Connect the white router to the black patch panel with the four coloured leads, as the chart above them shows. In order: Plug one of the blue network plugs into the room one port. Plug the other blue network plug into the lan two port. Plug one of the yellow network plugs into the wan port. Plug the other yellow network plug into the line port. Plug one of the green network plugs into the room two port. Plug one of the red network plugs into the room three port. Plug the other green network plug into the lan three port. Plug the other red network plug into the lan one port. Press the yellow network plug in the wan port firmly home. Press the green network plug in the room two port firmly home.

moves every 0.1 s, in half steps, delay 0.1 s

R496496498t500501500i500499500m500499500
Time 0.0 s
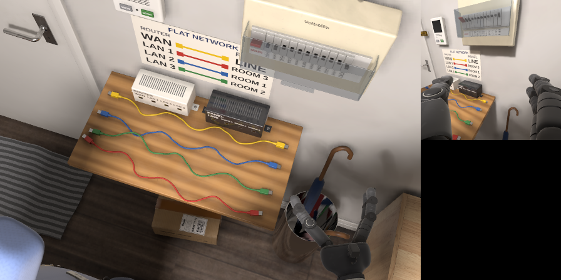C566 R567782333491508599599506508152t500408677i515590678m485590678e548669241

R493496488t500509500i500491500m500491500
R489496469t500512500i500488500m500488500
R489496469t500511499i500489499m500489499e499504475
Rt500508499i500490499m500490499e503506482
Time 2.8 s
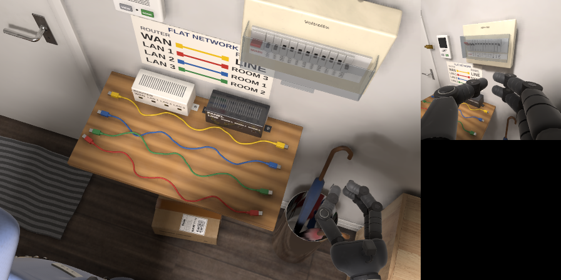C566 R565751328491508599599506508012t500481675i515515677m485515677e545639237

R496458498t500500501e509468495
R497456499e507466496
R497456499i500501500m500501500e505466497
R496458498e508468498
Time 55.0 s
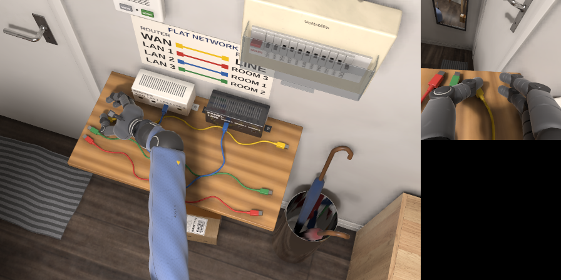C566 R413850427436554555546470583032t500472676i515527678m485526678e471782275

R499496496499462496500
R499496496499466498500
R499496496499472498500
R499494496500480497500
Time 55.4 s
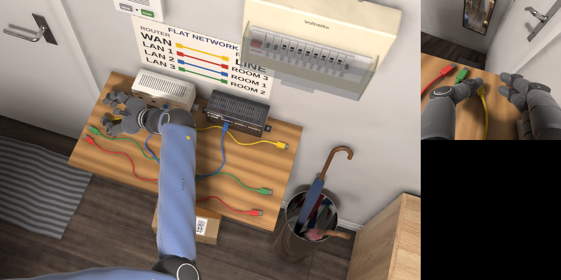C566 R412850427425555537523469592032t500472676i515527678m485526678e473776289

R498494497500488497500
R498496497499494498500
hold
hold
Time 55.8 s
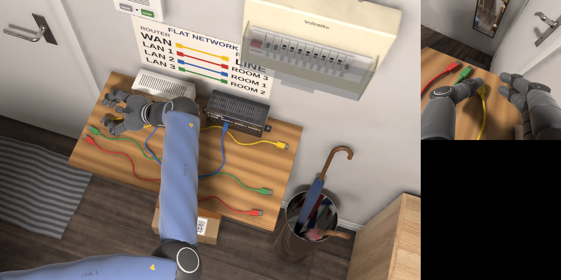C566 R412850426423556531516469594032t500472676i515527678m485526678e473774292

R507498492494510502500t500502500i500498500m500498500
R514498489491524505500t500505499i500497499m500496499
R516498485489528506500t500501500i500498500m500499500
R518498484489526506500t500506498i500496499m500496499
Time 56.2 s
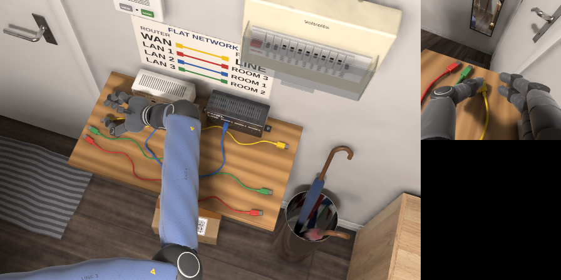C566 R415850425426556537527474593027t500475676i515525677m485524678e474776285

R516502488495516504500t500499501i500500501m500501501
R513510490498506501500
R506518495t500497501
R499524496m500501500
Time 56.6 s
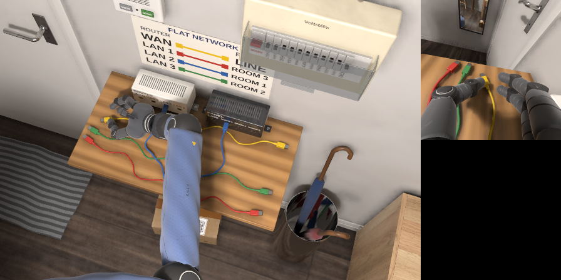C566 R418851423429556542536479591026t500475676i515524678m485524678e474777281

R498518497
R498510497
R496502495502504499500
R494498492502510499500
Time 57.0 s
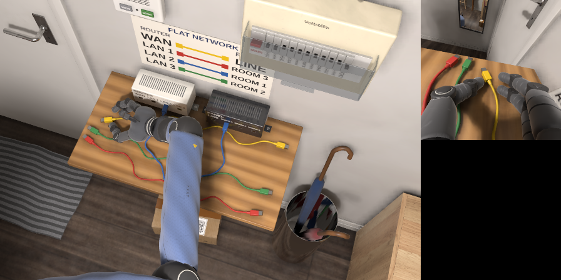C566 R418856423428556542536479591028t500474677i515525678m485525678e473778281

R490498487500520500500
R484498482500528500500m500499500
R482498481500534500500
R482498481500534500500t500499501
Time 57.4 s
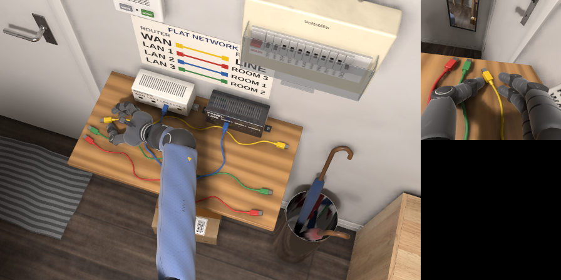C566 R417856421435556551548479585028t500475676i515525678m485526678e472782271

R485498484500528500500
R490496490501522502500m500498499
R494484495
R499470498502502499500t500498500i500502500m500501500e512486496
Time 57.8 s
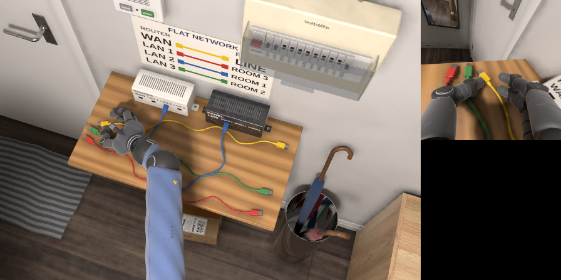C566 R414856418447556563565479573028t500474677i515525678m485525678e468787257

R500474500503486498500m500502500
R500486500504472499500
R500492500504464499500
R500490500503464498500
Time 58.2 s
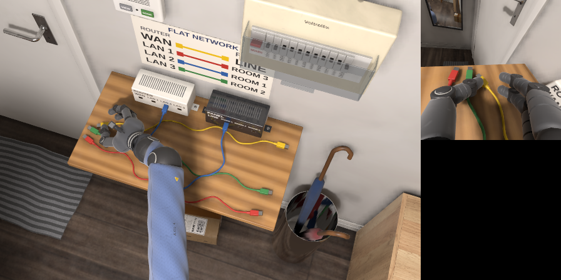C566 R414852419442556559558477578031t500472677i515526678m485526678e471783260

R500488500503464498500
R500490500503464498500
R497490500502464499500
R497490500502464499500
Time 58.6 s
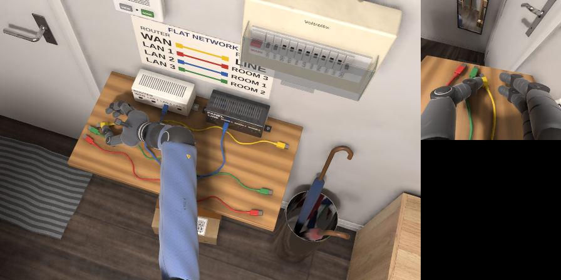C566 R414850418429555544535474590032t500472677i515527678m485526678e475776274

R497492500503464498500
R496494498502464496500
R495496496502462496500
R493496498503464498500
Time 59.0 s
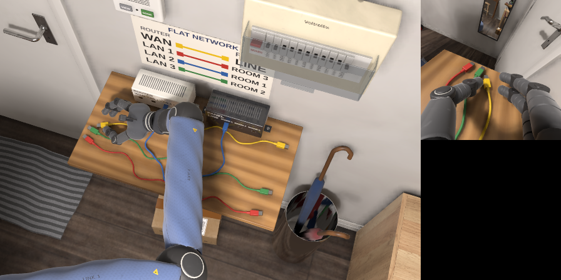C566 R414850418420555522506471595032t500472677i515527678m485526678e475769296

R493496498502468499500e484466591
R496496498500474497500e489460584
R499496498500482497500e492466565
R496496498500488497500
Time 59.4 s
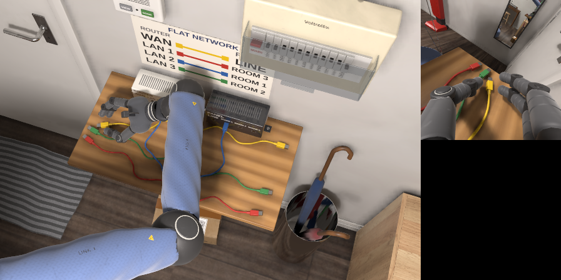C566 R413850418417555507487469594032t500472677i515527678m485526678e474764308

Re496484531
R496496498500496500500
R498498497500498500500
hold
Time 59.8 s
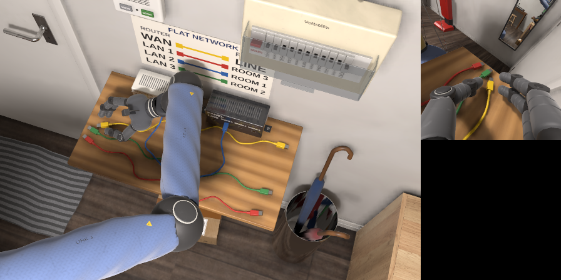C566 R413850417417556502481469593032t500472677i515527678m485526678e473760314

hold
hold
R491500502502490499500t500506500i500495500m500496501
R485504507502478499500m500496501
R482506509500476500500t500506500i500495500m500495500
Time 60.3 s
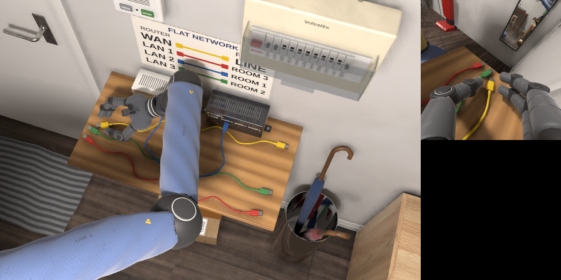C566 R412850418417556500478469592030t500473677i515526678m485526678e472760316

R488508507499486498500t500504499i500497499m500496499e467484568
R494510499t500510496i500492497m500492497e485488539
R501512494t500500499i500498500m500498500e490492523
R499516493t500498501e489496521
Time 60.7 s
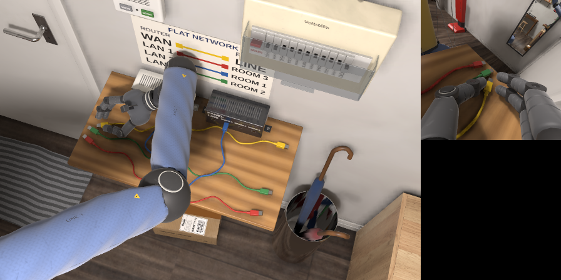C566 R411854419418556490469469590012t500483675i515518677m485518677e467757328

R498512497e487496523
R496508498e489496521
Re492498516
Rt500498501
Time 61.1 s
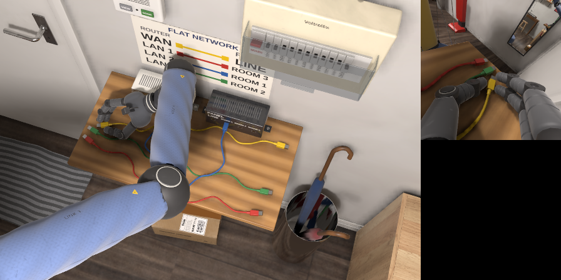C566 R411856419418556490468469590016t500480676i515519678m485519678e466756330

hold
hold
Rt500504501i500495500m500495500
hold
Rt500505500i500495500m500495500
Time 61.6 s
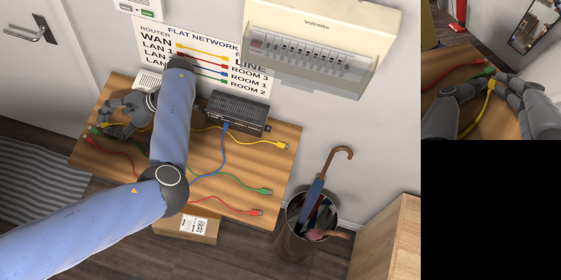C566 R411856419418556490468470590012t500482677i515517678m485517678e466756330

Rt500506500i500495500m500494500
Rt500501500i500495500m500499500
Ri500495500
Ri500495500
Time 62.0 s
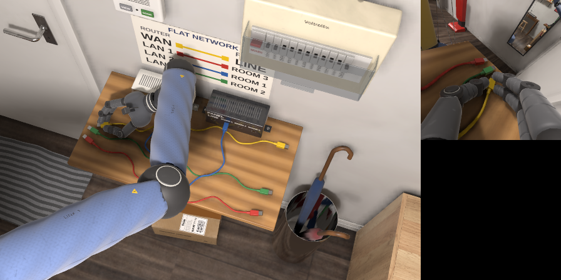C566 R411856419418556491468469590007t500485678i515511678m485516679e466756330

Rt500506498i500498499m500495499
Rt500511496i500496497m500491497
Rt500515494i500493496m500488496
R495496496t500514494m500486495
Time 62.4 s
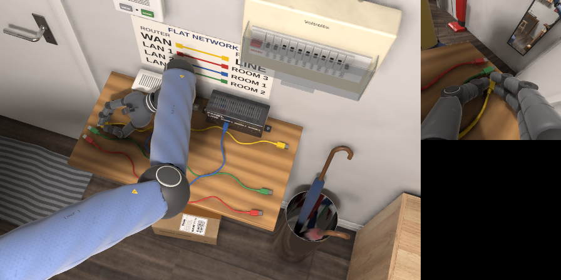C566 R411856419418556491468469590001t500487677i515507676m485516678e466756330

R496484498m500487495e505482509
R496468495500506500500t500509496i500499500e527472482
R497454490500520500500t500508496i500501500m500487495e554474436
R497458487500522500500t500506498m500488496e549484429
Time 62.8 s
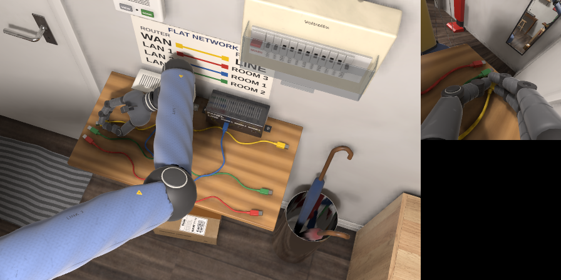C566 R411852419418556494472469591000t500489676i515503675m485517679e470752327

R497474490t500508497m500487495e520494467
R496492498501504502500t500509496i500499500m500486495e500502497
Rt500508496m500487495
Rt500504498i500503501m500490496
